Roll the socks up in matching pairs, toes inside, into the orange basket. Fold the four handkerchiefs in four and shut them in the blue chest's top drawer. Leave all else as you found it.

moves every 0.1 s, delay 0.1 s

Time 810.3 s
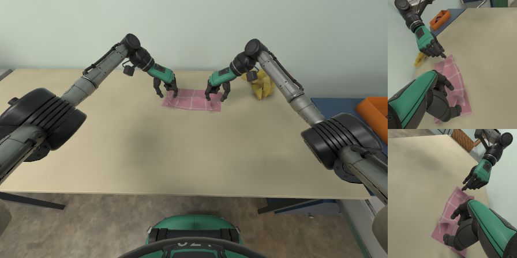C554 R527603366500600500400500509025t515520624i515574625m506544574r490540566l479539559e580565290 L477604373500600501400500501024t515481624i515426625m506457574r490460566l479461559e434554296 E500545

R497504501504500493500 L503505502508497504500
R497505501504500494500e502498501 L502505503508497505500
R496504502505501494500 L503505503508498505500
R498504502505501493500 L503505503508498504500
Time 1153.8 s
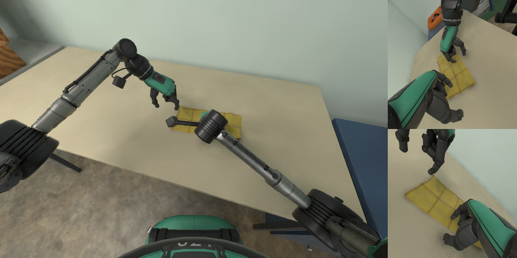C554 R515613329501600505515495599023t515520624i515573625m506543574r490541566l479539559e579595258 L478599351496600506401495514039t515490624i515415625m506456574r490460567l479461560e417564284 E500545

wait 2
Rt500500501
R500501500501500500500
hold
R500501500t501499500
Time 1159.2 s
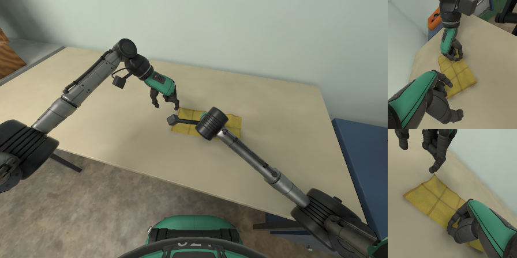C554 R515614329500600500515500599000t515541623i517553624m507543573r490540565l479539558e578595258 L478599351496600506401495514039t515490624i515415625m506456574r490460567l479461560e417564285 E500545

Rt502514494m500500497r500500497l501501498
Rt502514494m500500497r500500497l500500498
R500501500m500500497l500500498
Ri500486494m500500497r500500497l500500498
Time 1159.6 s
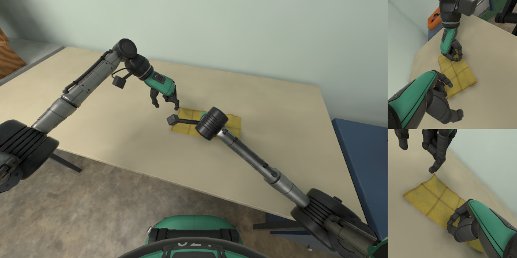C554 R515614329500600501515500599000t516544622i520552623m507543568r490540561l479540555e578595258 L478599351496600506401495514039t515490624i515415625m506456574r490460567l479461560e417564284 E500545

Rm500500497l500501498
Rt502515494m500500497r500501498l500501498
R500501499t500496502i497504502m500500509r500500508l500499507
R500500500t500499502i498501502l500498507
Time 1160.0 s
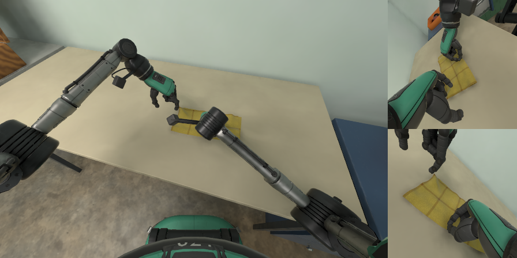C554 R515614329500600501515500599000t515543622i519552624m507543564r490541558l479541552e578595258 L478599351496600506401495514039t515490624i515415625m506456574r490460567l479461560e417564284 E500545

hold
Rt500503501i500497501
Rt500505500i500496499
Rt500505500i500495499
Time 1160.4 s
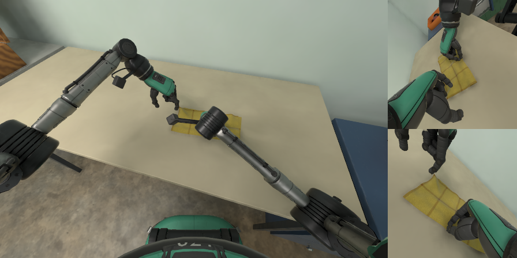C554 R515613329500600501515500599000t515541625i517553626m507543574r491540566l478539559e578595259 L478599351496600506401495514039t515490624i515415625m506456574r490460567l479461560e417564285 E500545

Rt501506498i501494498
Rt502514494i503486495m500500497r500500497l501501498
Rt502522490i504478490
Rt503523490i504476489m500500497r500500497l501500497
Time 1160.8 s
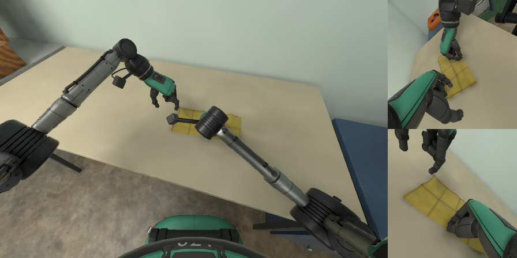C554 R515613329500600500515500599000t515542625i518552626m507543574r491540566l479539559e578595259 L478599351496600506401495514039t515490624i515415625m506456574r490460567l479461560e417564284 E500545

Rm500500497r500500497l500500498
Rm500500497l500500498
Rm500500497r499500497l500500498
R501499500t505519492i504480491r499500499
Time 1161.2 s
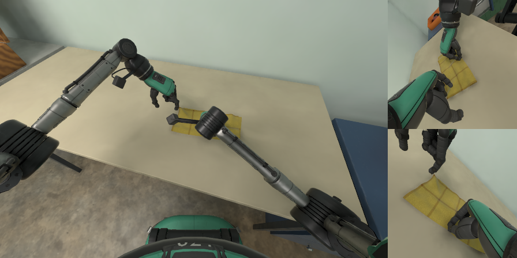C554 R515613329500600500515500599000t512543624i517551625m507543569r491540562l479540556e578595259 L478599351496600506401495514039t515490624i515415625m506456574r490460567l479461560e417564284 E500545

R501495500t504509496i502491496m500500502r500500502l500500501
R500492500t504497499i500503499m500500505r500500504l500500503
R499490500t503493500i499507500m500500506r500500504l500500503
R503491501t502495500i499505500l500500503
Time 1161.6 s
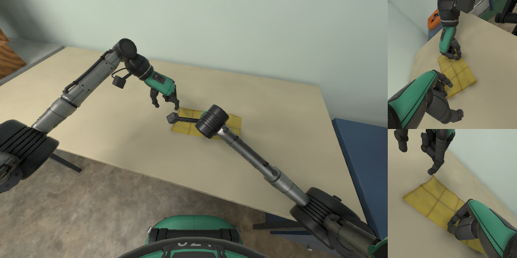C554 R515612329500600500515500599000t513542624i517551625m507543569r490540562l479539556e578595259 L478599351496600506401495514039t515490624i515415625m506456574r490460567l479461560e417564284 E500545

R509494503500501500500t501491501i499508501r500500502
R513497505499502500500t500488500i499512500
R514498505t500486500i499514500
R515497505499501500500t500490500
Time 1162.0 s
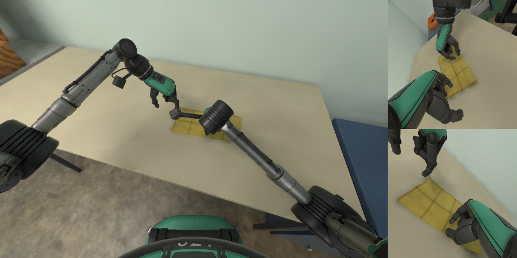C554 R518609330500600500516500599006t515531624i516562626m507543574r490540566l478539559e579594260 L478599351496600506401495514039t515490624i515415625m506456574r490460567l479461560e417564284 E500545

R515497505499502500500
R515497505
R514497506500501500500
R515498506500501500500t500496500i500504500
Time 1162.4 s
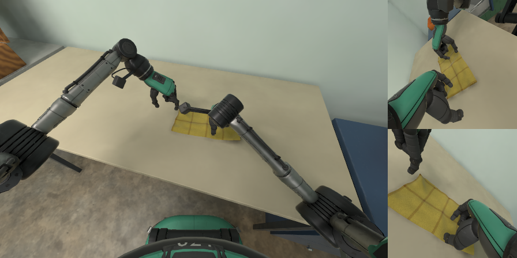C554 R524608333500600499518502598021t515522624i515572625m507543574r490540566l478539559e582594259 L478599351496600506401495514039t515490624i515415625m506456574r490460567l479461560e417564284 E500545

R516500506t500490500i500510500
R516501505t500487500i500513500
R516502505t500490500i500510500
R517501506
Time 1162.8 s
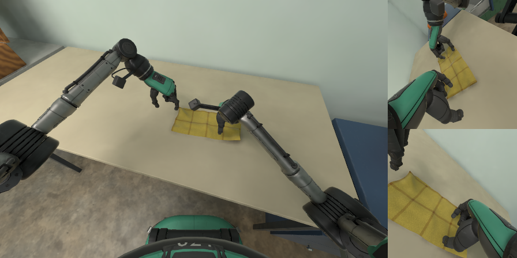C554 R530608335500600498519502598031t515515624i515579625m507543574r490540566l478539559e585593258 L478599351496600506401495514039t515490624i515415625m506456574r490460567l479461560e417564284 E500545

R517501506
R516501506
R516502506
R513502505
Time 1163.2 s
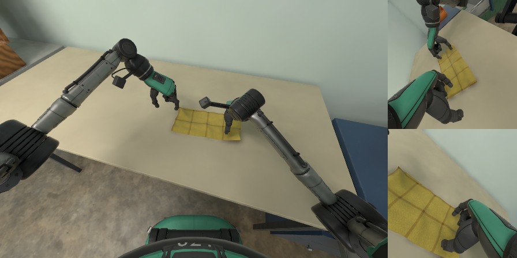C554 R538609338500600499519502598042t515508624i515586625m507543574r490540566l478539559e589592257 L478599351496600506401495514039t515490624i515415625m506456574r490460567l479461560e417564284 E500545

R507501502
hold
hold
hold
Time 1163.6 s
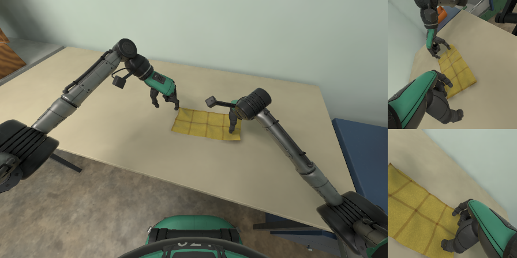C554 R541609339500600498519502598042t515508624i515586625m507543574r490540566l478539559e591591256 L478599351496600506401495514039t515490624i515415625m506456574r490460567l479461560e417564284 E500545

R500499500
R500499501 B499500500
R500499502 B498500500
R500500503 B497500501
R500500504 B496499501
R500500505e500497505 B494499501
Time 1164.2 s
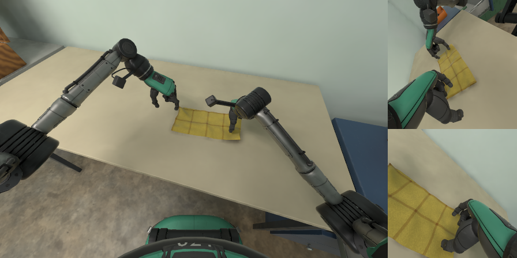C554 R541609340500600498519502598042t515508624i515586625m507543574r490540566l478539559e591591257 L478599351496600506401495514039t515490624i515415625m506456574r490460567l479461560e417564284 E500545

R500499506e500497506 B493499501
R500499507500501500500 B492499501
R499499508 B491499501
R500500509 B490499501
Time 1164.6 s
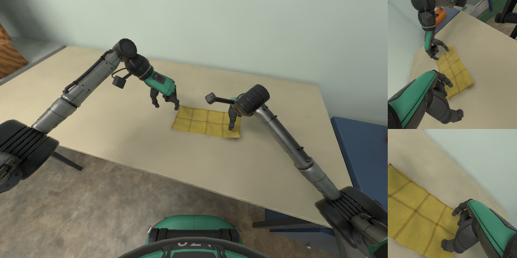C554 R541609343500600498519502598042t515508624i515586625m507543574r490540566l478539559e590590259 L478599351496600506401495514039t515490624i515415625m506456574r490460567l479461560e417564284 E500545

R500499510 B490499501
R500499511 B489499501
R500500512 B488499502
R500500513 B487498502
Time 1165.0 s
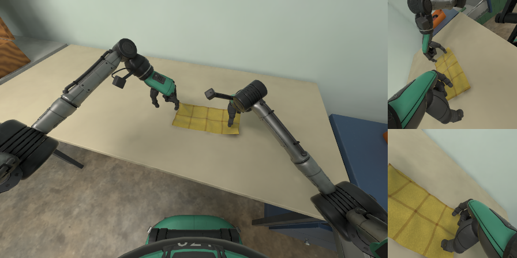C554 R541609347500600498520502598042t515508624i515586625m507543574r490540566l478539559e588590262 L478599351496600506401495514039t515490624i515415625m506456574r490460567l479461560e417564284 E500545

R500499513 B486498502
R501500514500501500500 B485498502
R501500514 B485498502
R500499515 B484498502
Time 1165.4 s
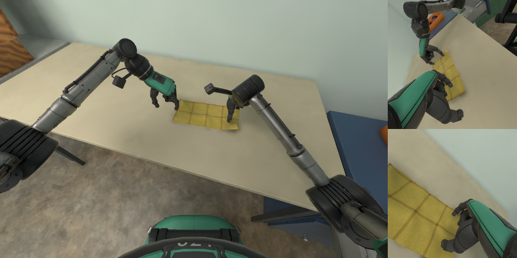C554 R541609353500600498520502598042t515508624i515586625m507543574r490540566l478539559e586588265 L478599351496600506401495514039t515490624i515415625m506456574r490460567l479461560e417564284 E500545

R500499516 B484499502
R501499515501501500500 B483498502
R501499516 B483498502
R501500516 B483498502
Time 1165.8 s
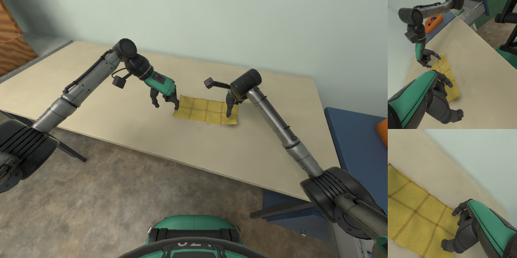C554 R541609359500600498521502598042t515508624i515586625m507543574r490540566l478539559e584587269 L478599351496600506401495514039t515490624i515415625m506456574r490460567l479461560e417564284 E500545

R501499517 B483498502
R500500517 B482498502
R500499517500501500500 B482498502
R500499516 B483498502
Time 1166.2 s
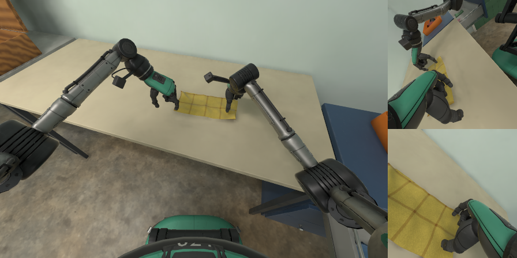C554 R542609367500600498521502598042t515508624i515586625m507543574r490540566l478539559e581584274 L478599351496600506401495514039t515490624i515415625m506456574r490460567l479461560e417564284 E500545

R501499516 B483498503
R501500517 B483498502
R501500516501501500500 B483498502
R501499515 B483498502
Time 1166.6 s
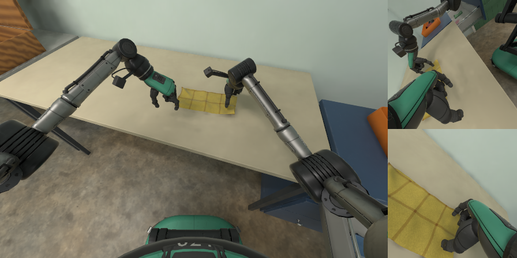C554 R542609374500600497522502598042t515508624i515586625m507543574r490540566l478539559e577581278 L478599351496600506401495514039t515490624i515415625m506456574r490460567l479461560e417564284 E500545

R501500515 B483498502
R501499515 B484498502
R501499515 B485498502
R500500514 B486498502
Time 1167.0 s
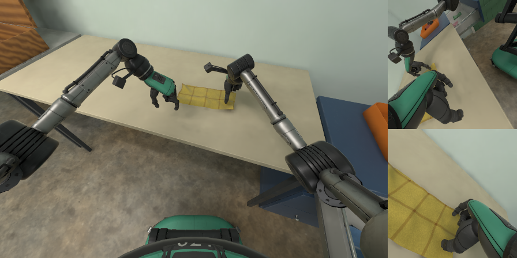C554 R542609380500600498523502597042t515508624i515586625m507543574r490540566l478539559e574578282 L478599351496600506401495514039t515490624i515415625m506456574r490460567l479461560e417564284 E500545

R501500513500501500500 B486499502
R501500513 B487499502
R500499512 B488499502
R501499511 B488498502
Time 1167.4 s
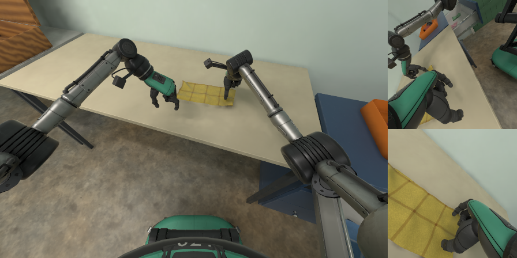C554 R542609386500600498523502597042t515508624i515586625m507543574r490540566l478539559e571575286 L478599351496600506401495514039t515490624i515415625m506456574r490460567l479461560e417564284 E500545

R501500510 B489499501
R501499509 B490499501
R500499508501501500500 B491499501
R500500507 B492499501
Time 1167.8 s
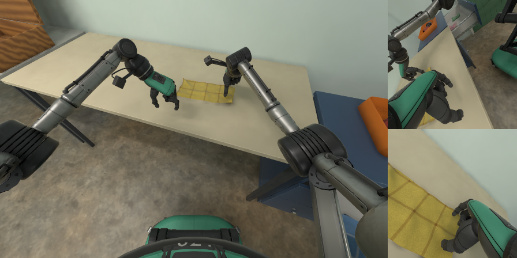C554 R542609391500600498523502597042t515508624i515586625m507543574r490540566l478539559e568571289 L478599351496600506401495514039t515490624i515415625m506456574r490460567l479461560e417564285 E500545

R501499506 B494499501
R500500505 B495499501
R500500505 B495499500
R501500503
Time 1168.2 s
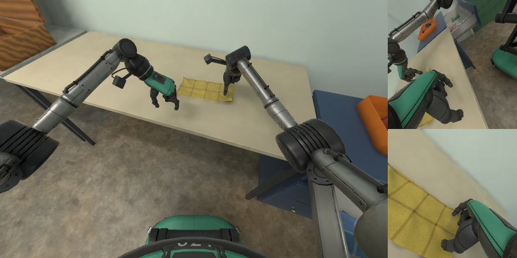C554 R542609394500600498524502597042t515508624i515586625m507543574r490540566l478539559e567569291 L478599351496600506401495514039t515490624i515415625m506456574r490460567l479461560e417564284 E500545

R500499501 B498500500
R500500501
hold
hold
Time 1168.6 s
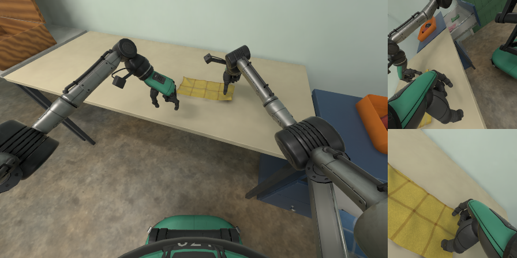C554 R543609394500600498524502597042t515508624i515586625m507543574r490540566l478539559e566568291 L478599351496600506401495514039t515490624i515415625m506456574r490460567l479461560e417564284 E500545

hold
R500502500
R500505499
R500506499
